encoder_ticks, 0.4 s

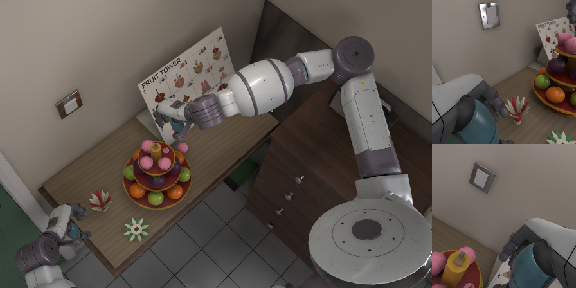R joints 133 35 -107 110 -114 69 -97, 744 -26 311, 4 5 -100, 100 -1 4, 43, tips 22 27 153, 30 90 155, 5 90 154. L joints 68 65 -41 94 99 -62 -1, 720 362 174, -17 -39 -91, -91 42 0, 43, tips 22 -27 153, 30 -90 154, 6 -90 154. Torso joints 490. Base. Camera 193 463 1577, 28 -39 -88, -70 -71 9
3565,2445,834,3295,756,2833,944,43,22,27,153,30,90,155,5,90,154,2823,2783,1576,3115,3174,1338,2042,43,22,-27,153,30,-90,154,6,-90,154,490,0,0,2048

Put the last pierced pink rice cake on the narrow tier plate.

3469,2506,790,3331,584,2806,1142,43,22,26,153,30,90,155,5,89,154,2821,2782,1578,3114,3173,1335,2042,43,22,-26,153,30,-90,154,6,-90,154,490,0,0,2048
